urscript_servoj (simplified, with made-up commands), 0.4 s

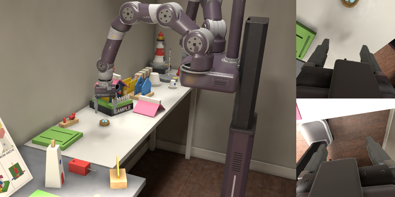R joints 57 27 19 108 0 25 -57, 254 -491 268, 0 0 -100, 0 -100 0, 94. L joints -4 53 26 79 0 22 -60, 480 157 122, -1 0 -100, -90 -43 1, 76. Torso joints 851. Base. Camera -183 1512 734, 30 -89 -34, -94 -33 4
right: servoj([1.0036, 0.4657, 0.3386, 1.8931, -0.0016, 0.4438, -1.0021])
right: rq_move(0)
left: servoj([-0.0749, 0.9272, 0.4593, 1.3757, -0.0079, 0.3893, -1.0452])
left: rq_move(49)
set_torso([0.851])
set_base([0.000, 0.000, 0.0000])

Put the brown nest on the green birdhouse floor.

right: servoj([1.0041, 0.4648, 0.3387, 1.8942, -0.0006, 0.4441, -1.0035])
left: servoj([-0.2209, 1.2399, 0.3401, 1.0544, 0.0110, 0.5103, -1.3270])
